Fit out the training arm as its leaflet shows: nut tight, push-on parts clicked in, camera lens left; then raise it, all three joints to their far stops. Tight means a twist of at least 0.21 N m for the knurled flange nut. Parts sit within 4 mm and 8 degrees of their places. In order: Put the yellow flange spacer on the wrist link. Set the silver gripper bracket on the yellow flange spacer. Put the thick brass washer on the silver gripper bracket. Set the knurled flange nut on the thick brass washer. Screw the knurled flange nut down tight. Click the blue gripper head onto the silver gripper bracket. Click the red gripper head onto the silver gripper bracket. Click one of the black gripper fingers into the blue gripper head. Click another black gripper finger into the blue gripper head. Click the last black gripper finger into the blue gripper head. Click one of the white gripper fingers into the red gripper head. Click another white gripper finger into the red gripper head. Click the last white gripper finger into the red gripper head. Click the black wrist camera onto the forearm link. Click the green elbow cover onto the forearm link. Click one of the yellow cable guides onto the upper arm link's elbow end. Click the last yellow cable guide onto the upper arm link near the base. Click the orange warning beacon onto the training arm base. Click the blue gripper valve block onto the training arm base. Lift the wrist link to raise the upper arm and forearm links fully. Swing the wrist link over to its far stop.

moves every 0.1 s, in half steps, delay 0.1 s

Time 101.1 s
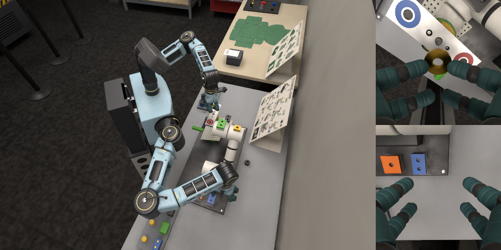C553 R526741331500600501593500464058t518463631i519537631m481537631r481463631e453692306 L517722443499600500533501405018t519516610i519482610m481489606r481511606e491664515

hold
L502518502
L504536502
L504552504
L504554502
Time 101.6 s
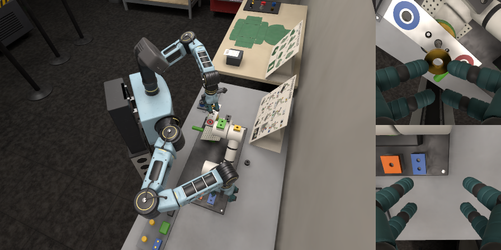C553 R525741331500600501593500464058t518463631i519537631m481537631r481463631e453692306 L517724443499600500533500405018t519516610i519482611m481489606r481511606e491665515

L500546502t500497498i500508494
L498534502
L496520502
hold
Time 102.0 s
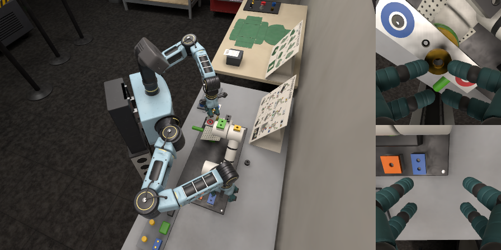C553 R526741331500600501593500464058t518463631i519537631m481537631r481463631e453692306 L518732443499600500533500405018t519517610i519483610m481489606r481511606e492669515

hold
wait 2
L498500500
hold
L498504500
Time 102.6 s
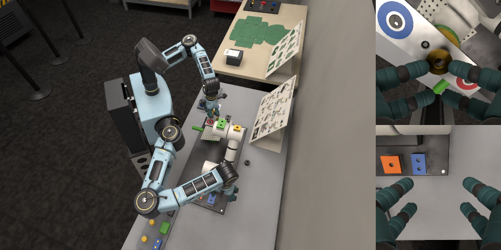C553 R525741331500600501593500464058t518463631i519537631m481537631r481463631e453692306 L518734443499600500533500405018t519517610i519483609m481489606r481511606e493669515

L498506502
L496510502t500495498i500506497
L496510502
L496512502
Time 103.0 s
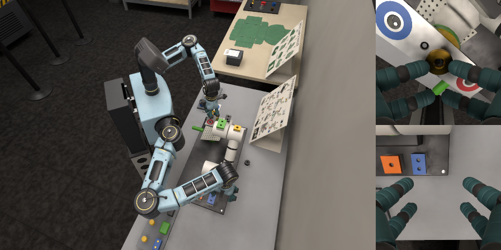C553 R525741331500600501593500464058t518463631i519537631m481537631r481463631e453692306 L518735443500600500533500405018t519518610i519483609m481489606r481511606e493670515

L498498502
hold
hold
hold
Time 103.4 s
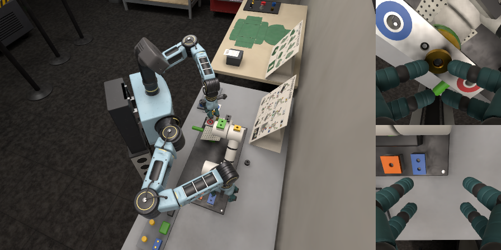C553 R526741331500600501593500464058t518463631i519537631m481537631r481463631e453692306 L518735443499600500533500405018t519517610i519483610m481489606r481511606e493670515

hold
hold
L498494502
L498488500
L496474500
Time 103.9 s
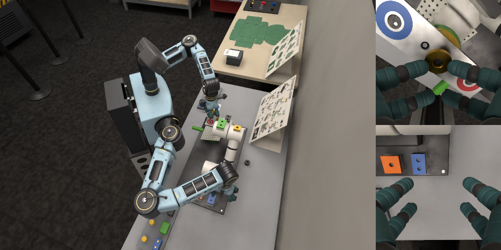C553 R526741331500600501593500464058t518463631i519537631m481537631r481463631e453692306 L518734443499600500533500405018t519517610i519483610m481489606r481511606e493670515

L494462500
L494452502
L494448502
L492452502
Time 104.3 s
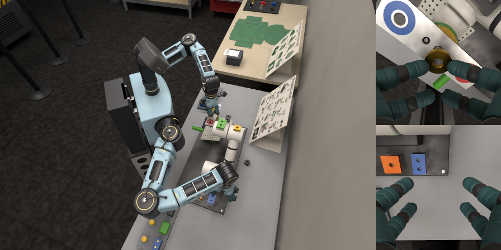C553 R525741331500600501593500464058t518463631i519537631m481537631r481463631e453692306 L517729443500600500533500405018t519517610i519483610m481489606r481511606e492667515

L492460502
L494474500
hold
hold
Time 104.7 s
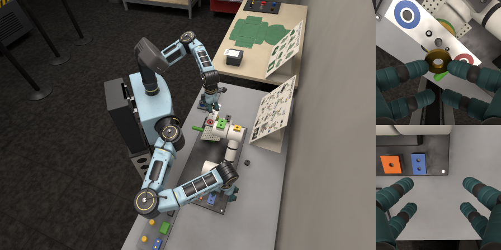C553 R525741331500600501593500464058t518463631i519537631m481537631r481463631e453692306 L517722443500600500533500405018t519517610i519483610m481489606r481511606e491665515

hold
hold
L500514502496500508500
L504532504493500516500
L506546504491500520500
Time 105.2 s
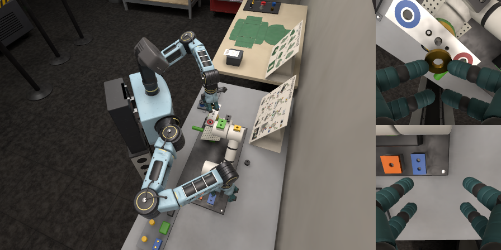C553 R525741331500600501593500464058t518463631i519537631m481537631r481463631e453692306 L517722443499600500533500405018t519517610i519483610m481489606r481511606e491665515

L506552504491500520500
L502544504
L498534502
L496520502498500502500
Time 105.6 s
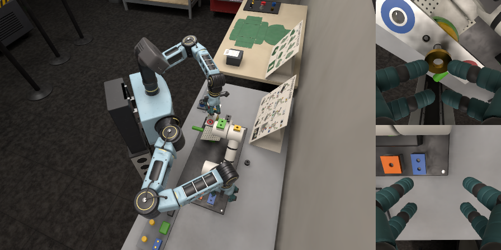C553 R526741331500600501593500464058t518463631i519537631m481537631r481463631e453692306 L518729443488599495533499405018t519517610i519483610m481489606r481511606e493671516

hold
hold
hold
hold
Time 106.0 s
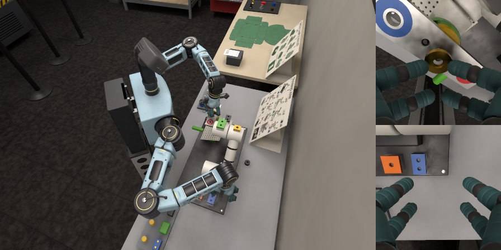C553 R525741331500600501593500464058t518463631i519537631m481537631r481463631e453692306 L518733444486599494533499405018t519517610i519483610m481489606r481511606e493673516

hold
L498500500
L498502500
L498506500
L498508502
L498510502
L498510502
